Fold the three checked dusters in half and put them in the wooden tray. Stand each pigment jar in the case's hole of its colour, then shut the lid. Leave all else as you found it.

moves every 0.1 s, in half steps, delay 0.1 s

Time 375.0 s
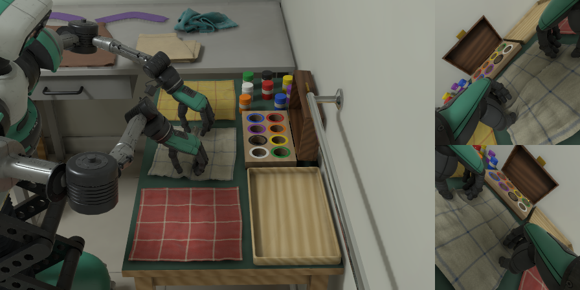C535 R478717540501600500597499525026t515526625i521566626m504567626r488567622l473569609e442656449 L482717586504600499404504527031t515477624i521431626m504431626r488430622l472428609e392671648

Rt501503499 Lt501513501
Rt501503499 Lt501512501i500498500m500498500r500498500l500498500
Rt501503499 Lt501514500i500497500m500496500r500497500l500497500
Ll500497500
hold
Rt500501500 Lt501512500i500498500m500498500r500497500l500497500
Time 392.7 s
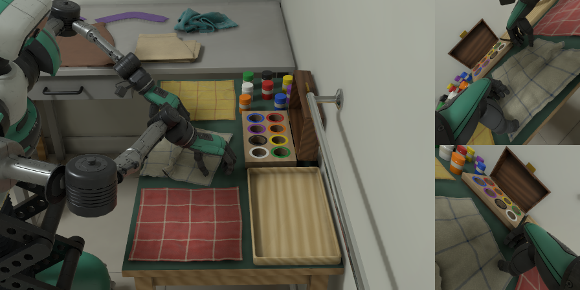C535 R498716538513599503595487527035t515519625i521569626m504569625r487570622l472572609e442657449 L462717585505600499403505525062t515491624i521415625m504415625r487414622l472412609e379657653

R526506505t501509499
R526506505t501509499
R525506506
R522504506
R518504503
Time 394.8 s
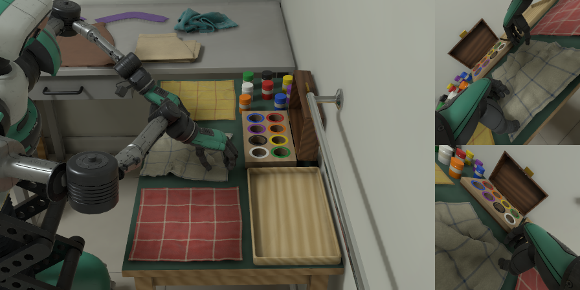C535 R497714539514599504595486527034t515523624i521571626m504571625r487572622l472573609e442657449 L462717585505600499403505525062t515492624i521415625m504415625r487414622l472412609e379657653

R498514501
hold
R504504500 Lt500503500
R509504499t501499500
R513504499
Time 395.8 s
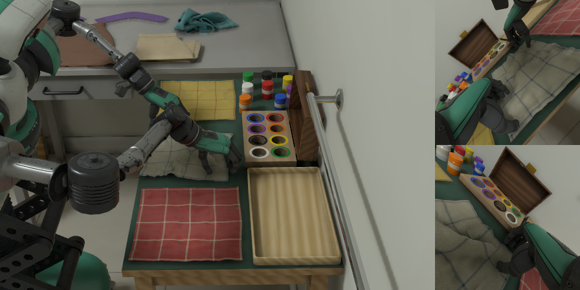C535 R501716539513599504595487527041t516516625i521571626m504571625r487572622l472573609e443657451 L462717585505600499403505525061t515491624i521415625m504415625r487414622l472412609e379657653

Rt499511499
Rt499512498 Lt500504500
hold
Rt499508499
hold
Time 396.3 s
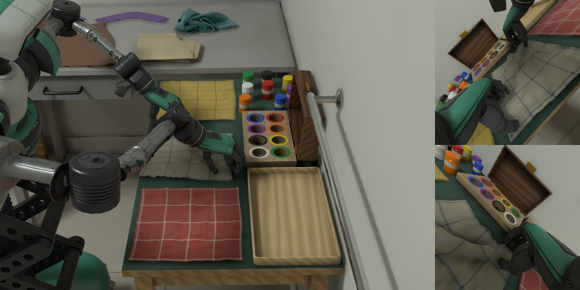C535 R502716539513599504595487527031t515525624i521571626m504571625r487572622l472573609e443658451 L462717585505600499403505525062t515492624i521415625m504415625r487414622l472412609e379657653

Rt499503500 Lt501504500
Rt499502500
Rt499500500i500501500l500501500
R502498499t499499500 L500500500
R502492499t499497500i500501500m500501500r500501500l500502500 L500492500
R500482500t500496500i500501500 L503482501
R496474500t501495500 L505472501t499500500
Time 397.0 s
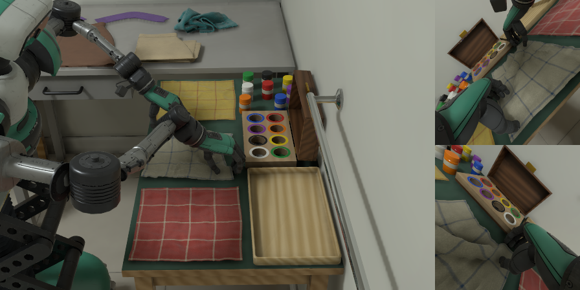C535 R503716539513599503595486527032t514525624i521572626m504572625r487572622l472575609e443657451 L462716585505600499403505525065t516495624i521415625m504415625r487414622l472412609e379657653

R491474501t501495500i500502500m500502500r500502500l500502500 L510472501t499497500
R488480500 L516476500l500501500
R482488501499500503500t500496500i500503500m500503500r500503500l500503500 L527484498501500502500t500496500i500502500m500501500
R477490500499500505500 L536486498t501490500i500506500m500504500r500501500
R472492500499500505500t500496500i500503500m500504500r500504500l500503500 L543490498501500502500t500497500i500501500m500501500
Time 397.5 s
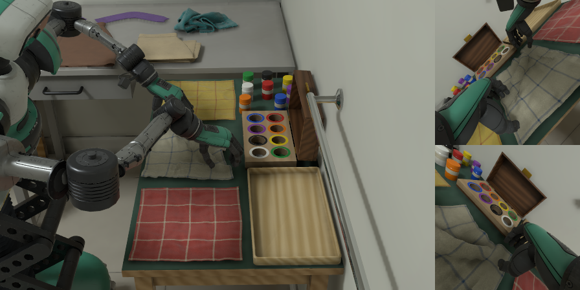C535 R499710539512599503595487527041t515519624i521575626m504575625r487575622l472578609e442654449 L467710585504600499403504525061t515492624i521416625m504415625r487414622l472413609e383661653

R469492499499500505500t500498500m500502500r500502500 L544492500t499500500l500501500
R469496499499500505500t500497500i500503500m500503500r500504500l501503500 L543496498t499503500
R470500501499500505500r500502500 L540498497500500500500i500499500m501500500r500501500
R470502501499500505500t500497500i500503500m500503500r500503500l500503500 L538504498m500501500
R470504501499500505500 L537506499t500499500m500501500r500502500l500501500
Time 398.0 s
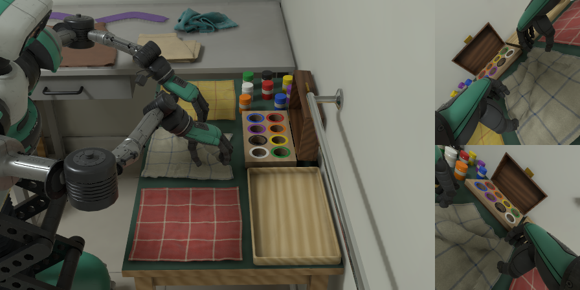C535 R491709539508600502596492527048t515515624i521578626m504579625r487579622l473582609e442653448 L478709585503600499403503525058t515490625i521416625m504416625r487415622l472414609e392670649

R473506502499500505500t500497500i500503500m500503500r500503500l500503500 L532508500t501495500i500503500m500501500
R475506501499500505500l500502500 L528508500t500499500i500501500
R482506501i500502500m500502500 L521508500t500495500i500503500m500502500
R488504500499500503500 L513504499t500502500i500499500m500501500
L506502499i500499500
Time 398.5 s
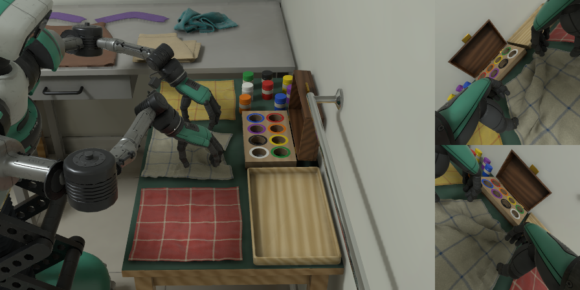C535 R485711539504600501596496527055t515512624i521582626m504582625r487582622l472585609e442654448 L485711585503600499403503525053t515486625i521418626m504418625r487417622l473415609e397674646

Li500499500
hold
hold
R496504500 L496504500
R493508500501500497500t500499500r500501500l500501500 L493508500m500499500
R490514499 L490512499499500498500
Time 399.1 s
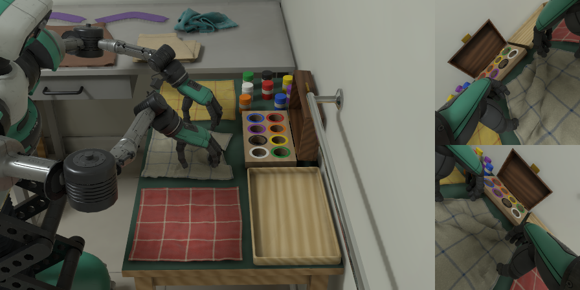C535 R485712539503600501596496527055t515512624i521582626m504582625r487582622l472585609e442654448 L485712585504600499403504525056t515489625i521417626m504418625r487417622l473415609e396674646

R490516499 L489516497
R493518500 L492518498499500498500
R497518499 L497518499
R497516499 L500518500e498496501
R500510500 L499514498
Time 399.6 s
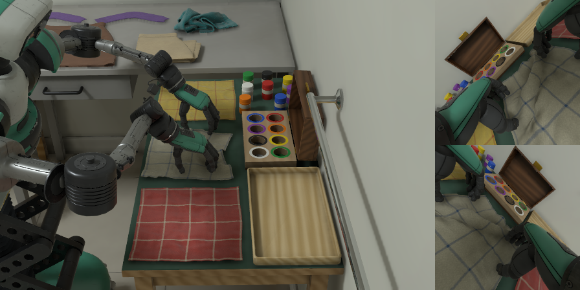C535 R483716539505600501596495527056t515511624i521582626m504582625r487583622l472586609e442656447 L484716584505600499403505525056t515489625i521417626m504417625r487417622l473415609e394674647

R500504500
hold
Rt501500500
Lt500501500
Rt501503501i500497500m500497500r500497500l500497500 Lt500498500i500503500m500503500r500503500l500504500
Rt501505500i500495500m500495500r500495500l500495500 Lt500495500i500505500m500505500r500505500l500506500
Rm500495500 Lm500505500r500505500l500506500
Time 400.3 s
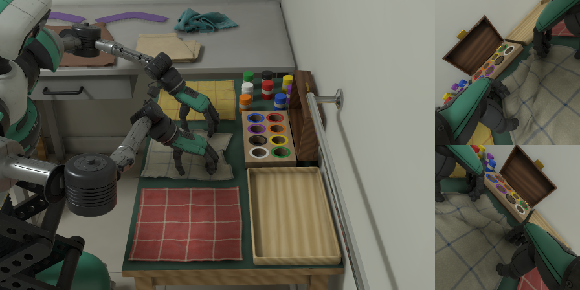C535 R483717539504600501596496527054t514512624i521581626m504581625r487582622l472584609e442656448 L484717584505600499403505525054t515488624i521419626m504419625r487418622l473417609e395674647

Ri500495500m500495500r500495500l500496500 Li500505500m500505500r500505500l500506500
Rt501505500i500494500m500495500r500495500l500495500 Li500505500m500505500r500505500l500506500
Rm500495500r500495500 Lt501495500i500505500m500505500r500505500l500506500
Ri500494500m500495500r500494500l500495500 Lt501500500i500505500m500505500r500506500l500506500
R502502499501500497500t501505500i500494500m500495500r500494500l500495500 Li500506500m500505500r500506500l500505500
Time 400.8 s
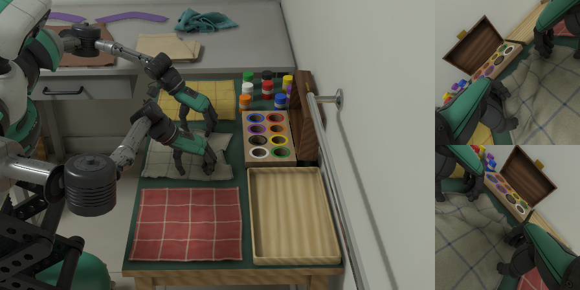C535 R483717539504600501596496527044t514514624i521573626m504573625r487574622l472577609e442656448 L483717584504600499403505525045t514487625i521426626m504427625r487426622l472427609e394674647

Rt501506500i500494500m500495500r500494500l500495500 Li500506500m500505500r500506500l500505500
Ri500494500m500495500r500494500l500495500 Li500506500m500505500r500506500l500505500
Rt500507500i500494500m500495500r500494500l500495500 Li500506500m500505500r500506500l500505500
Rt500502500i500494500m500495500r500494500l500495500 Li500506500m500505500r500506500l500505500
Ri500494500m500495500r500494500l500495500 Li500506500m500505500r500506500l500505500
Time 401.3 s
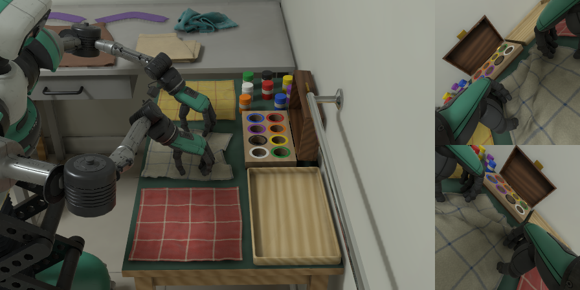C535 R482717539505600501596495527035t515514625i521563626m504565625r487565622l472569609e442656447 L484717584505600499403505525038t515488624i521435626m504434625r487436622l472434609e395674647

Ri500494500m500495500r500494500l501494500 Li500506500m500505500r500506500l500505500
Ri500494500m500495500r500494500l501494500 Li500506500m500505500r500506500l500505500
Ri500493500m500495500r500494500l500494500 Li500506500m500505500r500506500l500505500
Ri500493500m500495500r500494500l500495500 Li500506500m500505500r500506500l500505500
Ri500493499m500495500r500494500l500495500 Li500506500m500505500r500506499l500505500
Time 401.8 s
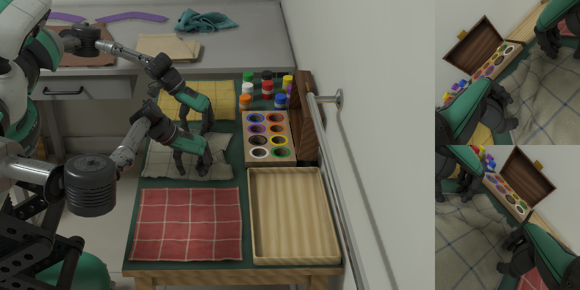C535 R483717539505600502596495527027t515514625i521554626m504558625r487556622l472560609e442656447 L484717584505600499403505525030t515488624i521444626m504442626r487445622l472442609e395674647

Ri500493498m500495500r500494500l500494500 Li500507499m500505500r500506499l500505500
Rm500495500r500494499l500494500 Li500507498m500505500r500506500l500505500
Rm500494500l500494500 Lm500506500l500505500
Rm500494500l500495500 Lm500506500
Rt501511499i500501500m500499499 Lt500490500i500498501m500501500
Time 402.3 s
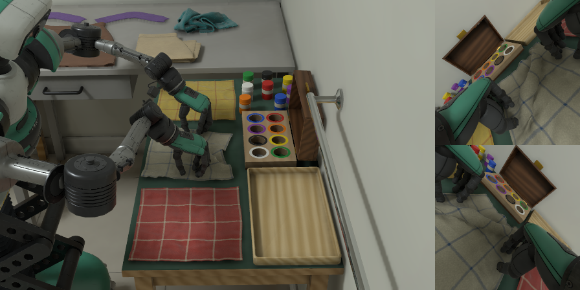C535 R483717539505600502596495527019t515514625i521547624m504550626r487548621l472552610e442656447 L484717584505600499403505525021t515487624i521454624m504450626r487453622l472450609e394674647

Rt501519498i499497499m500499498 Lt501482498i499503499m500502498
Rt500514500i500500501m500498500 Lt502473496i499508497m500504497
Rt500511500m500498501 Lt502470493i498512494m500507497
Rt500505500i500502501m500500501 Lt502478494i499509496m501507498
Rt501514497i499496498m500498498
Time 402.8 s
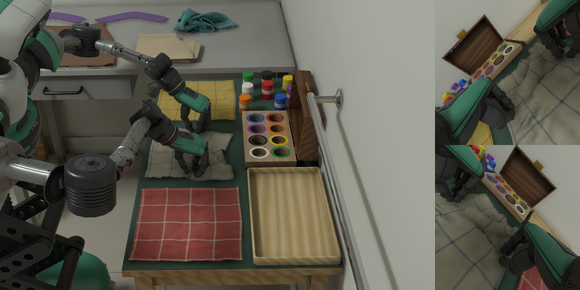C535 R483717539505600502596495527005t515526625i521546624m504547626r487547621l472549609e442656447 L484717584505600499403505525000t515466622i523458623m504456623r487453622l472451609e394674647

Rt502522494i499492496m501496497 Lt502486496i496505497
Rt502525492i499489495m501494497 Lm500502499
Li497507497
Ri499489495 Li500510496
hold
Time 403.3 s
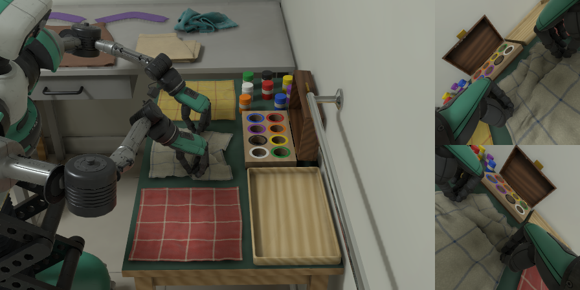C535 R483717539505600502596494527000t514532624i517547624m505544623r487547621l472549609e442656447 L484717584505600499403505525000t515463622i518454624m505457623r487453622l472451609e394674647

Rt503522492 Lt502487495
Lt503486495
hold
Lt503486495
R500496500t502518495i503492497m500501500r500502501l500502500 L500494500t502489497i502504498m500498500r500497500l500498500
R500490500t502511498i503500499m499507501r500506501l499505500 L498488501t501494500i502497501m499491501r500493500l500494500
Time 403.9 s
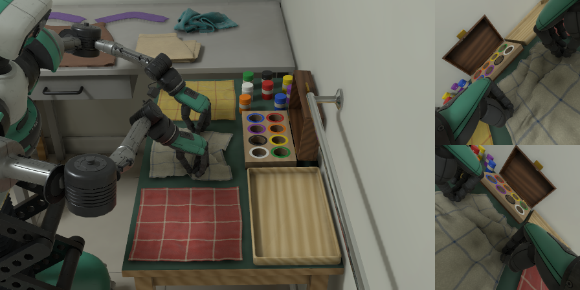C535 R483716539505600501596494527000t514533624i518548625m505544624r487547621l472550609e442656447 L484717584505600499403505525000t514464622i518455624m505457623r487453622l472451609e394674647

R497488499t501502500i502512501m499514501r500512501l499514501 L496486500t501501502i502486503m499485502r500488500l500489501
R496488500t500503500i500509501m499510501r500507500l500507500 L494488501501500497500t501501502i501490501m499490501r500492500l500492500
R494490501t500496501i500513500m500512501r501509499l501507499 L493490500t501507501i501488500m500488501r500491500l500491500
R493492500501500497500t500498501i501504500m500504501r500503499 L491494501t500501500i501496499m500497500r500498500l500497500
R493496500t500492500i500507499m500508500r500508500l500508500 L491496501t500506500i501493500m500493500r500493500l500493500
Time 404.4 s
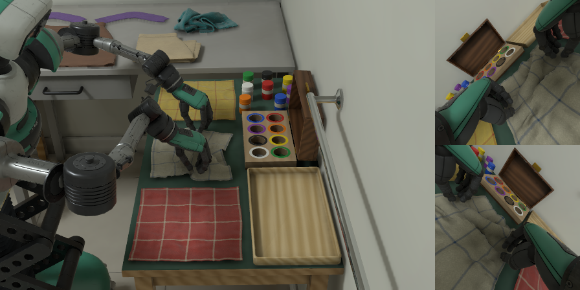C535 R482714539506600502596494527011t515535625i521561625m504560625r488560621l472560609e441655447 L482714584506600499403506525011t515467624i521441625m504440625r487440622l472438609e393672648

R493498500t500497500i500501500m500501500r500503500l500504500 L493498500t500502500i500497500m500498500r500497500l500497500
R491500501t500493500i500506500m500506500r500507500l500508500 L493500500499500498500t500508500i500492500m500492500r500492500l500492500
R493500500t500498500i500501500m500502500r500502500l501502500 L491500501t500502500i500498500m500497500r500498500l500498500
R493500500502500499500t500493500i500507500m500507500r500507500l501507500 L491500501499500498500t500507500i500493500m500493500r500493500l500493500
R493500500t500498500i500501500m500502500r500501500l500501500 L493500500t500503500i500498500m500498500r500498500l500498500
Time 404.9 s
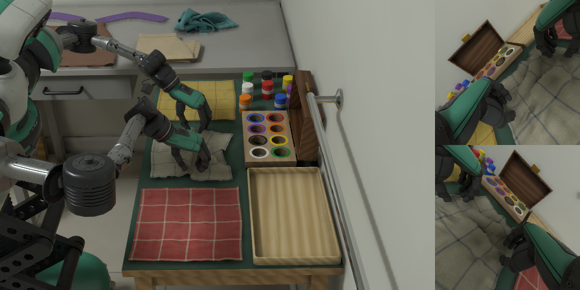C535 R480714539507600502596493527023t515528624i521566625m504566625r487566621l473568609e441655446 L480714584507600498403507525023t515472624i521434625m504434625r487434622l472432609e391670649

R493500500499500498500t500493500i500507500m500506500r500506500l500506500 L493500500t500508500i500492500m500493500r500492500l501492500
R494502501499500498500t500498500i500501500m500501500r500502500l500502500 L491500501499500498500t500502500i500498500m500498500r500498500l500498500
R494502501t500493500i500507500m500507500r500507500l500507500 L491502501t500507500i500493500m500493500r500493500l500493500
R494504501t500498500i500501500m500502500r500502500l500502500 L493504500t500502500i500498500m500498500r500498500l500498500
R496506500t500493500i500507500m500507500r500506500l500506500 L496506500t500506500i500494500m500494500r500494500l500494500
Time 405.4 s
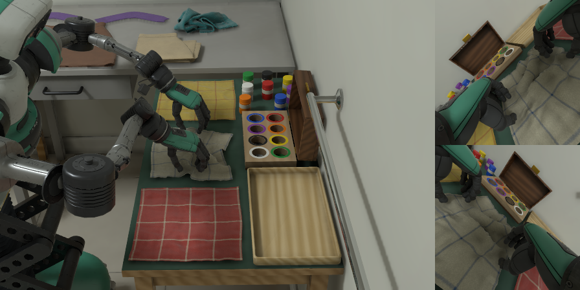C535 R479714539508600502596492527037t515521625i521573625m504573625r487573621l472576609e441656446 L478715584508600498403508525039t515480624i521426625m504426625r487426622l472424610e389669650

R497510499t500498500i500501500m500501500r500501500l500501500 L498510501t500502500i500498500m500498500r500498500l500498500
R497512499t500495500i500505500m500504500r500505500l500504500 L498512501t500504500i500496500m500496500r500497500l500497500
R499510498l500503500 L499512498i500498500
R500506500
hold
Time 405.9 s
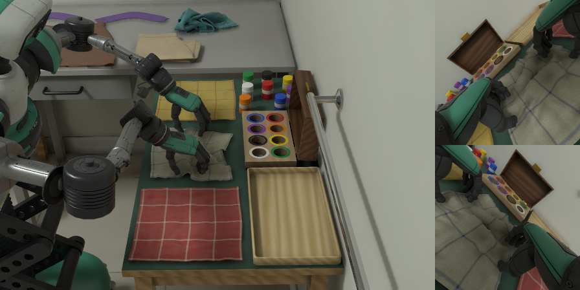C535 R478716539508600502596492527045t515518624i521578625m504577625r487578621l472580609e441657446 L478717584508600498403508525045t514483624i521422625m504422625r487422622l472420610e389670650

R503504501 L503504501
R506504499t501497500 L507504500t501503501
R511504498 L514504501
R515504498501500497500 L519506501
R516504500 L522506501
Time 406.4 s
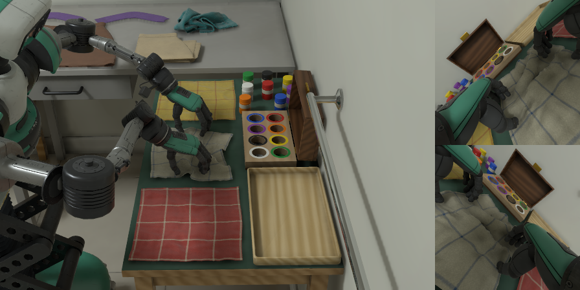C535 R480716539508600502596492527050t516513624i521578625m504577625r487579621l472580609e441657446 L480716584508600498403508525052t516489625i521422625m504422625r487422622l472420610e391671649

R519504501t499502500 L522506501t499495500
R521504500t498505500 L523506500t499492499
R521504500t498507500 L523506500t498490499
R518504499t498509500 L521506500t498489499
R515504498t498510500 L514506501501500497500t499488499
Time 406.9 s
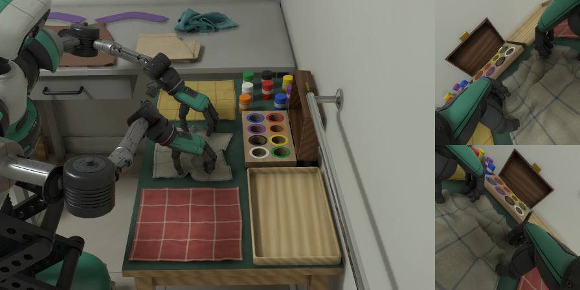C535 R483716539508600503596492527053t516510624i521578625m504577625r487579621l472580609e441657447 L485717584507600498403508525052t516489624i521422625m504422625r487422622l472420610e394674647

Rt499511500 L510506501
Rt499510500 Lt499489499
Rt499509499
Lt499492500
Rt500508499
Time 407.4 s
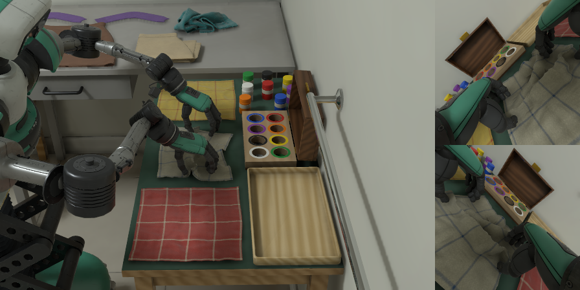C535 R484716539508600503596491527045t514517624i521578625m504577625r487579621l472580609e442657447 L486717584508600498403508525046t515483624i521422625m504422625r487422622l472420610e395674646

Rt500506499
Rt500504500
hold
Rt500502500 Lt500495499r500499500l500499500
R503502501498500504500t501501500 L498506501
R503500501498500508500t501500500 L493506500t500496499
R503500501499500510500 L486504499t500498500
R502500499499500510500t501503500i500498500m500497500r500497500l500497500 L479504500
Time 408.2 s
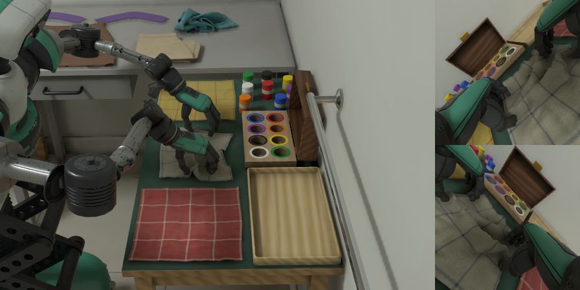C535 R484717539504600501596495527043t515520624i521578625m504577625r487579621l472580609e442656448 L485717584508600498403508525043t514480624i521422625m504422625r487421622l472419610e393674647

Rt500504500i500495500m500495500r500495500l500495500 L477504500t501503501
R500498500498502501500m500495500 L474502499t501506501
Rt500503500i500495500m500495500r500495500l500495500 L474502499t501509501
Rt500503500i500495500m500495500r500495500l500495500 L475502501t502510501
R500500500t500503500m500495500r500495500l500495500 L479504500t502510501
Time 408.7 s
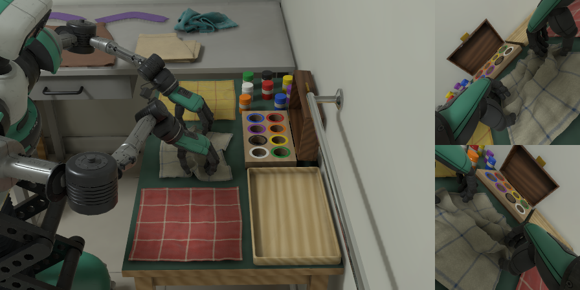C535 R484717539501600500596499527033t515524624i521572625m504571625r487573621l472574609e442656449 L479717584509600498404509525041t514478624i521422625m504422625r487421622l472419610e389670649

Rt500503500i500496500m500495500r500495500l500495500 L484502500t502511501
Rt500504500i500496500m500495500r500495500l500495500 L490498499t502511501
Rt500504500i500496500m500495500r500495500l500495500 L496494500t501506501i500502500m500502500r500502500l500501500
Rt500504500i500495500m500495500r500495500l500495500 L500488500t500499500i500501500m501500500r500503500
Rt500504500i500495500m500494500r500495500l500494500 L504484500t500488499i500504500m500502500r500505500l500506500
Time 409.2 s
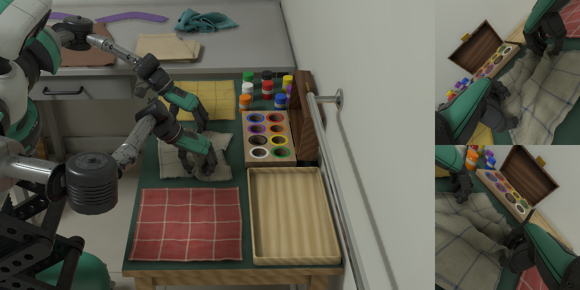C535 R484717539501600500596499527021t515528624i521566625m504564626r487565622l472567609e442656449 L477716584508600498403508525049t516487625i521423625m504423625r487422622l472420610e388669650

Rt500504500i500495500m500494500r500495500l500494500 L509486499t499497499i500501500m500502500r500502500l500500499
Rt500504500i500495500m500494500r500495500l501494500 L512492500t499495500i500504500m500505500r500504500l500503500
Rt500504500i500495500m500494500r500495500l501494500 L512496500t499498500i500504500m500505500l500503500
Rt500504500i500495500m500494500r500495500l500494500 L509498499m500505500r500504500l500505500
Rt500505500i500495500m500494500r500495500l500495500 L507502500t500499500i499500500m500501500l500504500
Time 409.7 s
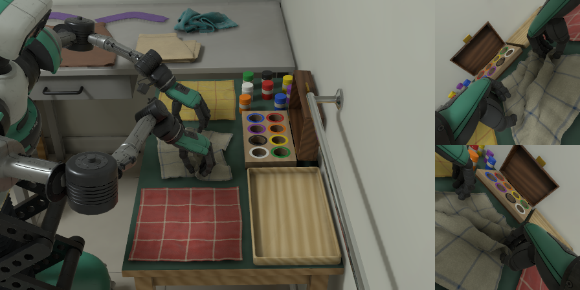C535 R484717539501600500596499527008t516534624i521558625m504555626r487557622l473558609e442656449 L479714584508600498403509525036t515478624i521428625m504428625r487428622l472425609e390670649

Rt499505500i500495500m500493499r500495500l500495500 L504504500t501492499i500503500m500502500
Rt499506500i500495500m501493499r500495500l500494500 L502504499t501500500i500500501m500500501
Rt499507500i500494500r500495500 L502504499t501492499i500505500m500503500
Rt500508499i500494499r500495500 Lt499502501i500501500m500501500
Rt500506498i500495499m500496498
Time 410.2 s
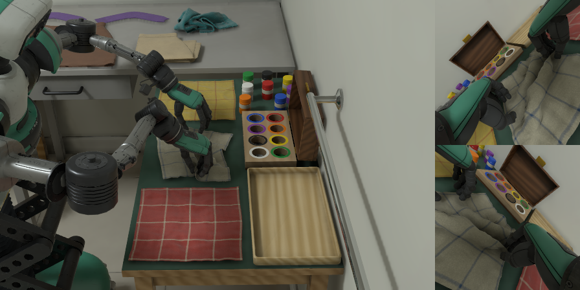C535 R484716539501600500596499527001t515536626i521553626m504551627r487550622l472550610e442656449 L480715584508600498403509525028t516473624i521431626m504430626r487430622l472428609e390671649

Rt500514495i499492497m500493496 Lt499504501
Rt501523491i499488495m501491495 Lt500502500i500499500
Rt502528489i498486494m501490495
Rt502528489
hold
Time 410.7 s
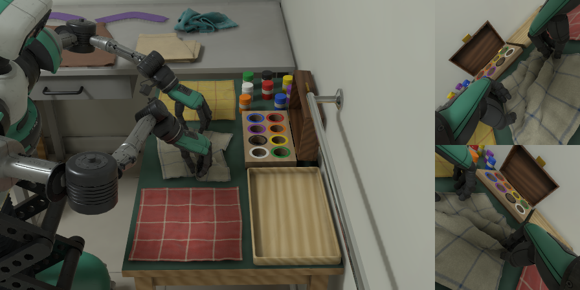C535 R484716539501600500596499527000t515537625i521552626m504551627r487547622l472549609e442656449 L480715584508600498403509525031t515476624i521430625m504431625r487430622l472428609e390671649

hold
L497506499m500499500
L495512499t500501500i500499500r500499500l500499500
L496514498m500499500
L499512498
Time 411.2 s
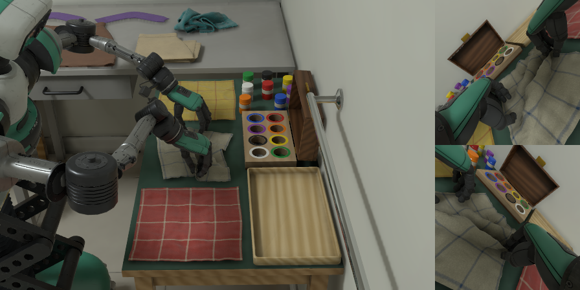C535 R484716539501600500596499527000t515537625i519552626m503551627r487547622l472549609e442656449 L480716584509600498404509525032t515477624i521430625m504430625r487429622l472427609e390671649

hold
hold
L504506500
L509506499
L516506500t501500500
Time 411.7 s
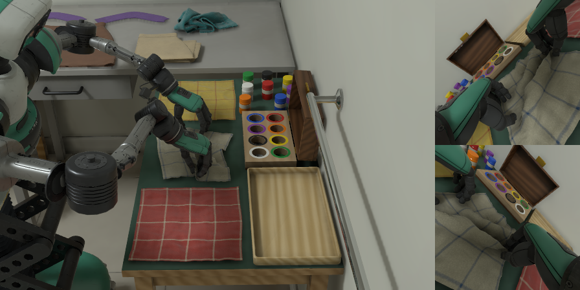C535 R484716539501600500596499527000t515537625i519552626m503551627r487547622l472549609e442656449 L480717584508600498404509525035t514479624i521429625m504429625r487429622l472427609e391672649

L521506500
L525506499t501495500
L527506498t500491500
L527508498t500489499
L525508499t500486499
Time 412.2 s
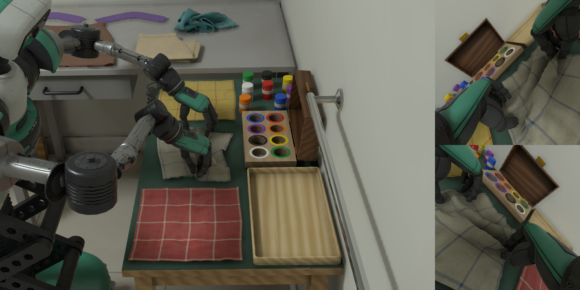C535 R484716539501600500596499527000t515537625i519552626m503551627r487547622l472549609e442656449 L485716583507600498403508525042t515487625i521429625m504429625r487429622l472427609e395675646

L523508500t500484498
L519508501t500483498
Lt500484497
Lt501486497
hold
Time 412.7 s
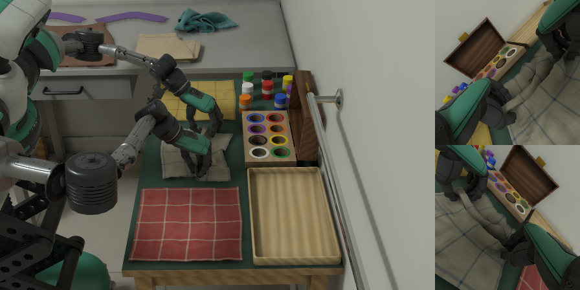C535 R484716539501600500596499527000t515537625i519552626m503551627r487547622l472549609e442656449 L488717583508600498403508525028t515472623i521429625m504429625r487429622l472427609e397677645

hold
Lt500498500
Lt500500501
L502500499t500502501
L500498500500500504500t500503501
L496496500502500508500t500505501
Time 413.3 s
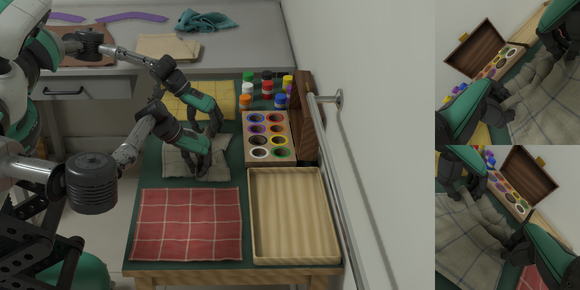C535 R484716539501600500596499527000t515537625i519552626m503551627r487547622l472549609e442656449 L489717583508600498403508525025t515470623i521429625m504429625r487429622l472427609e397677645

L493496500503500510500t500506501
L490496499503500510500t500505501
L489498502
L489502502t500498500i500503500m500503500r500504500l500503500
L491502501t500495500i500505500m500505500r500506500l500505500
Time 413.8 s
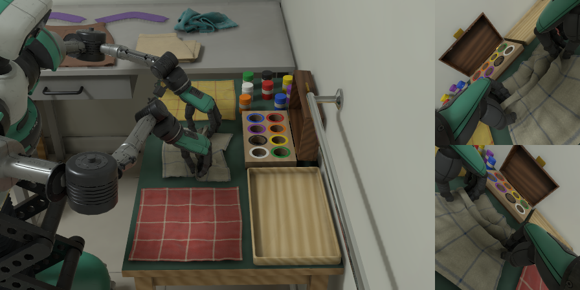C535 R484716539501600500596499527000t515537625i519552626m503551627r487547622l472549609e442656449 L486717583501600500403501525031t515476625i521430625m504430625r487429622l472427609e398676644

Li500505500m500505500
Lt500495500i500505500m500505500r500506500l500505500
L500500500t500496500i500505500m500505500r500506500l500506500
Lt500496500i500505500m500505500r500506500l500506500
Lt500496500i500505500m500505500r500506500l500506500
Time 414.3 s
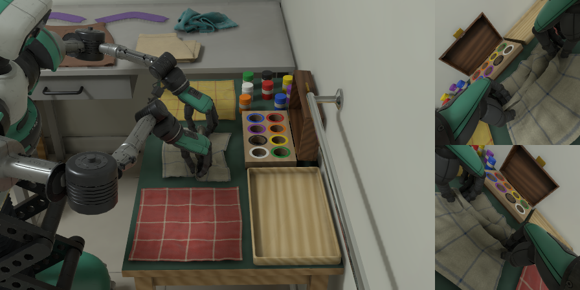C535 R484716539501600500596499527000t515537625i519552626m503551627r487547622l472549609e442656449 L485717583501600500403501525016t515469625i521437626m504438625r487439622l472436609e398676645

Lt500496500i500505500m500505500r500506500l500506500
Lt500495500i500506500m500505500r500506500l500506500
Lt499495500i500506500m500506500r500506499l501506500
Lt499494500i500507500m500506500r500506499l501506500
Lt499493499i500508499m500506499r500506500l500506500
